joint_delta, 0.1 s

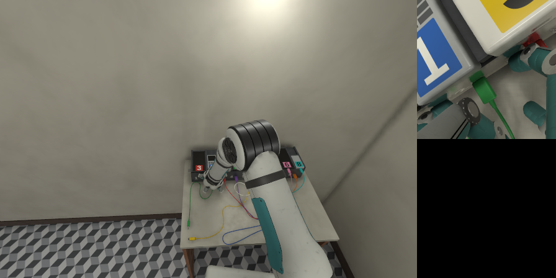R joints -27 52 105 -128 10 -36, 625 245 44, 49 8 -87, -86 -13 -50, 69, tips 0 28 100, 45 -14 145, 29 40 144, -29 40 144, -43 -14 145. Torso joints 791. Base. Camera 25 198 922, 72 8 -69, 11 -99 0

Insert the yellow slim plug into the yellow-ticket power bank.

R495458540518501487522t500500500i522492500m510514501r489515501l480488501 B500500500
